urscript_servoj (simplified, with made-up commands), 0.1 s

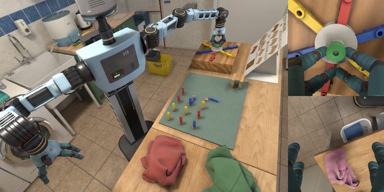R joints -54 85 72 114 -86 107 110, 360 -439 258, 0 0 -100, 0 100 0, 112, tips 19 -66 131, 19 66 131, -19 66 131, -19 -66 131. L joints 79 107 -97 47 -76 79 154, 139 784 129, 0 0 -100, -82 -57 0, 23, tips 18 19 130, 19 -20 131, -19 -5 125, -19 5 125. Torso joints 724. Base. Camera 802 -257 776, -66 32 -68, 58 79 -19
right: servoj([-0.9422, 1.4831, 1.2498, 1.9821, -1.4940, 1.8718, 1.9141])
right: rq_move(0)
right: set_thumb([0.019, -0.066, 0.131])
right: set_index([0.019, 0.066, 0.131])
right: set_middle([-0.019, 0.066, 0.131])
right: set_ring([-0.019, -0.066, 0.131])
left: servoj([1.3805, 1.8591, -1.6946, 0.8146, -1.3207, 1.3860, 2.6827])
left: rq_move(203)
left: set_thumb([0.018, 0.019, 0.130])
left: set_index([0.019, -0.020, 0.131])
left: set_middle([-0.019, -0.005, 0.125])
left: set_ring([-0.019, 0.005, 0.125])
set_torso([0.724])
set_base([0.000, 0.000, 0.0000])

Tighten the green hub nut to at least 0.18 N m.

left: servoj([1.3785, 1.8202, -1.6915, 0.7679, -1.3164, 1.3922, 2.2136])
left: rq_move(237)
left: set_thumb([0.018, 0.005, 0.125])
left: set_index([0.019, 0.005, 0.120])
left: set_middle([-0.019, 0.002, 0.122])
left: set_ring([-0.019, -0.002, 0.122])
set_base([0.000, 0.000, -0.0003])
